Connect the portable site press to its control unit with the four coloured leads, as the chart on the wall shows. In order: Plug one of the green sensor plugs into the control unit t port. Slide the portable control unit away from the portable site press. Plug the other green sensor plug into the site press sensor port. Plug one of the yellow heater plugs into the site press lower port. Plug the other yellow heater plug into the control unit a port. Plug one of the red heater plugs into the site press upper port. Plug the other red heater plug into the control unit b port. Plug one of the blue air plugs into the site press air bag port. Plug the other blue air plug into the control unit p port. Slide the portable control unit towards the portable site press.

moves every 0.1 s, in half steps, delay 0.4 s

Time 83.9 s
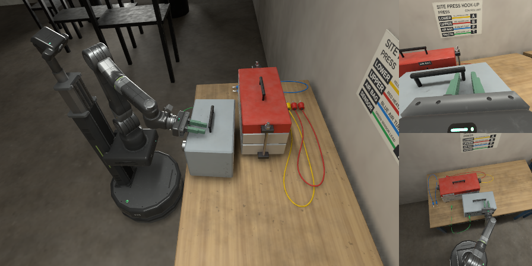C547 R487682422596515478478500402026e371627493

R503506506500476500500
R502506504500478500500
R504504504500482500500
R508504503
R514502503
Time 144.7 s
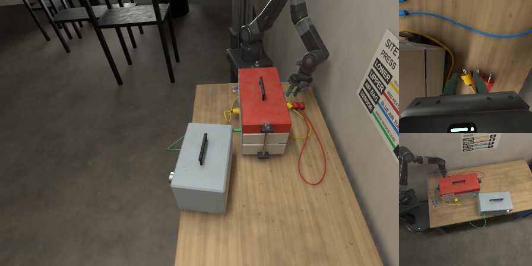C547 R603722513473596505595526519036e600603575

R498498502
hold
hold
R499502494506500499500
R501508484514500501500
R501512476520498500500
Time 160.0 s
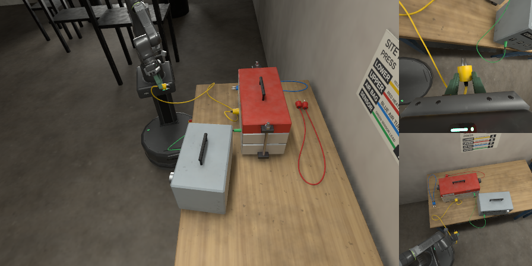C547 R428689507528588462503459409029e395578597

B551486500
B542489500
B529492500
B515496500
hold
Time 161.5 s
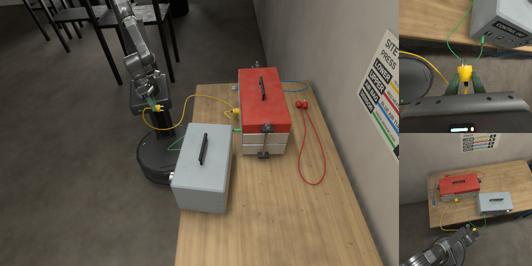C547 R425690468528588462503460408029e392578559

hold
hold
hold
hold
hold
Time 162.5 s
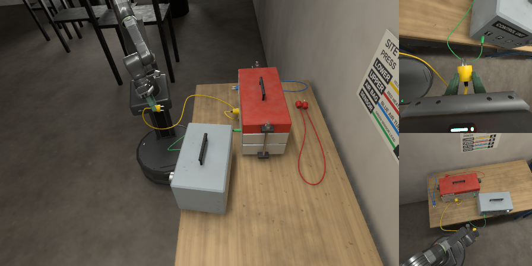C547 R425690468528588462503460408029e392578559

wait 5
R492508476494502501500
R485518450488506500500
R480526425484508501500
R475530409479510502500
R472534403477510502500
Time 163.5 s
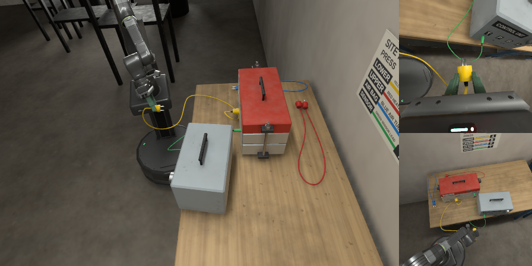C547 R424690466528588461502458409029e393578557

R470534404475510501500
R470532404475508503500
R470532404473508503500
R472532403473508503500
R474534405473506503500
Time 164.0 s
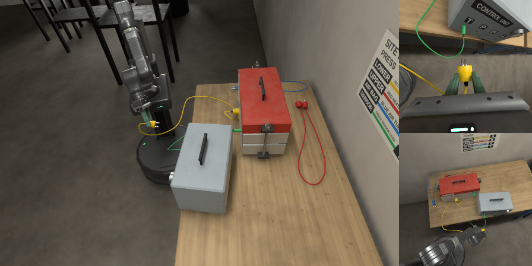C547 R418699443524579444496443418029e400581535

R480532404473506503500
R490530404471504502500
R504530405469502502500
R519528406469500502500
R536526411469498500500
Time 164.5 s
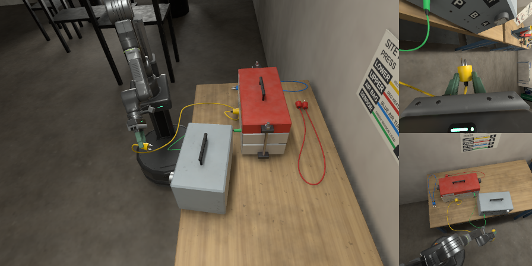C547 R412708417518564425493425434029e405591509

R551524418470494498500
R562524425468492498500
R570524432470492498500
R577528442480494498500
R577532452488496498500
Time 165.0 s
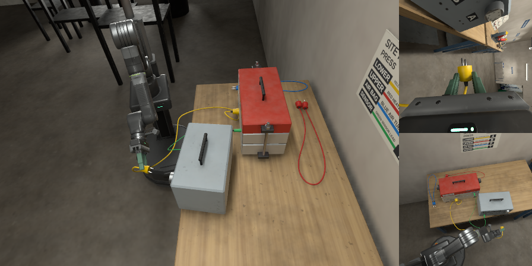C547 R418716392518542411494410456029e412608487

R570524467
R559514481
R534502492
hold
hold
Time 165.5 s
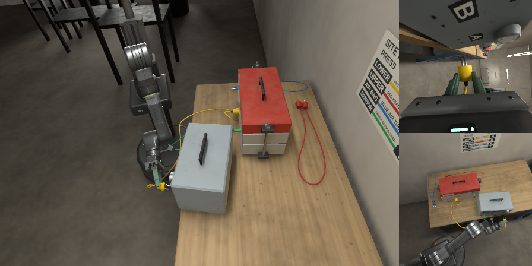C547 R437724377522527406494405471029e424625476

R498498502
hold
hold
hold
R499496504
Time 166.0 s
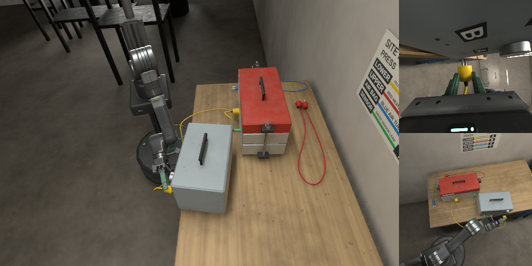C547 R441724376523527407494405471029e426626476

hold
hold
hold
R506498499
R513498498
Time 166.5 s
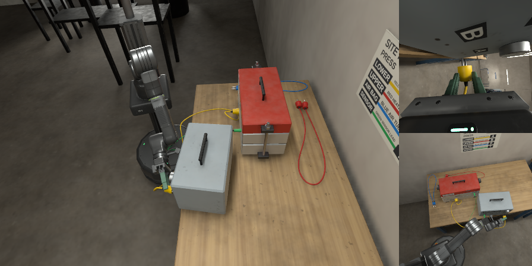C547 R441724376523527407494405471029e426626476

R515498499
R511498498500498500500
R508498500
R508498500
R512498500
R515498499
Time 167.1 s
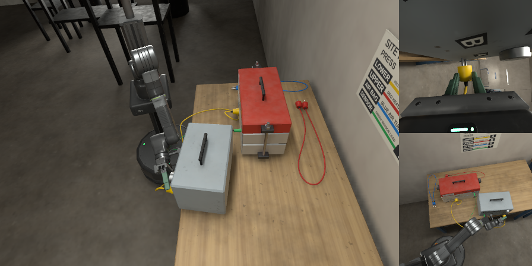C547 R444724375523527407494405471029e428627476

hold
R513498498
hold
hold
R502498502
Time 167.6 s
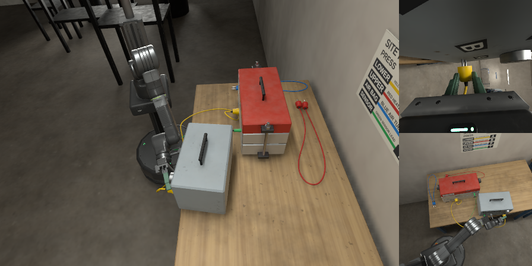C547 R445724375522528407494405470029e428627476

R491498502496498501500
R489498504491498502500
R491496504487500504500
R497498504
R502498502
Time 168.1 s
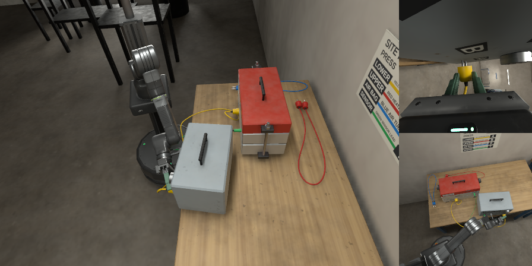C547 R445724375523528407494405470029e428627476

R508498502498500500500
R512498500
R513498498
hold
hold
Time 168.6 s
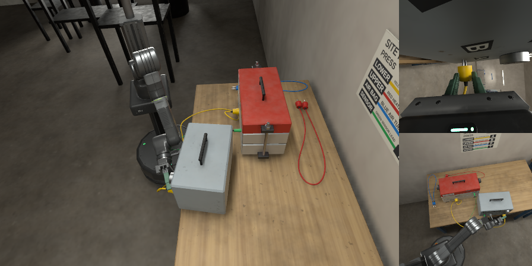C547 R445724375523523405495403475029e429628475

hold
R510496500498500502500
R515496499497502504500
R521496498499504504500
R521498498499504504500
R521498498497504504500
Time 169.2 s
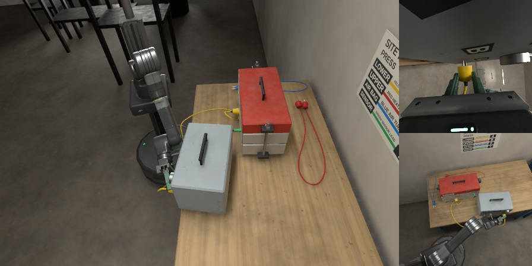C547 R445724375522523405495403475029e430629476

R521498498498502502500
hold
hold
R506498501
R502498502
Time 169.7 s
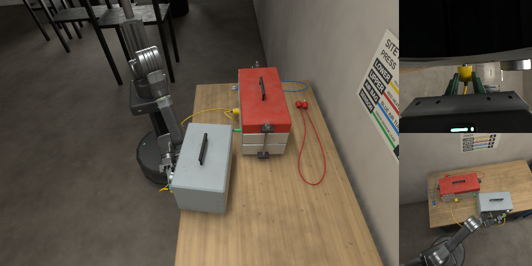C547 R448724375516524404496403476029e433629477

R498498502
R497498504
R497498504500500502500
hold
hold
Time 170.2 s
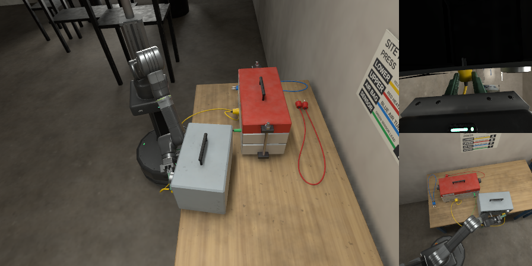C547 R448724375517523404496403476029e432629477

R504498503
R508498502
R510498502500502500500
R512498500500502502500
R511498498498496500500
R511498498498490498500
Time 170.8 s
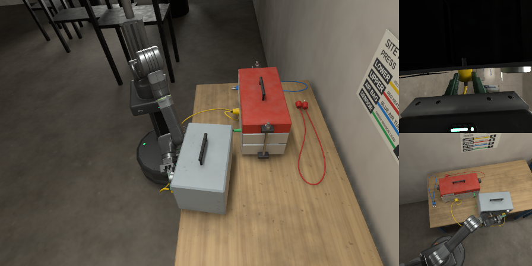C547 R448724375516524404497403475029e432629477

R511498498498494500500
R510498500500500502500
hold
hold
R504498501
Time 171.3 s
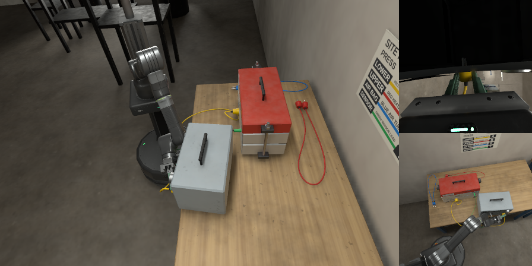C547 R448724375517523404496403476029e433629477

R498498502
R496498501
R495498503
hold
hold
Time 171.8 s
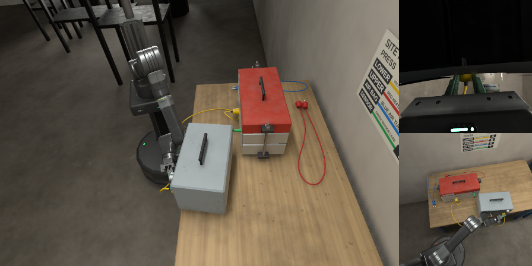C547 R448724375516523404496403476029e433629477

R495498503500500500514
hold
R495498503
hold
hold
hold
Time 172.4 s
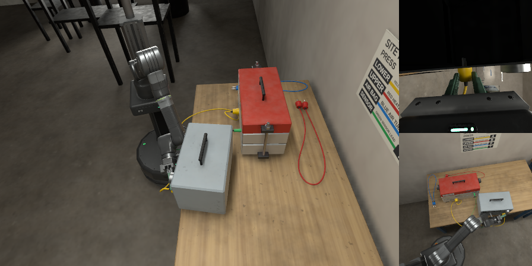C547 R448724375517524404496403476035e432629477

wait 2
R492488531
R482476560
R466448569504498503500
R455426563513496505500
R460420557533486509500
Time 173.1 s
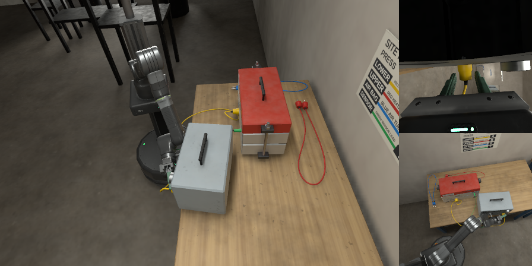C547 R447723377517524404496403475043e432627478

R472426558553478512493
R480428561560472514500
R491426566559466512500
R496422573559464510500
R497414579559460510500
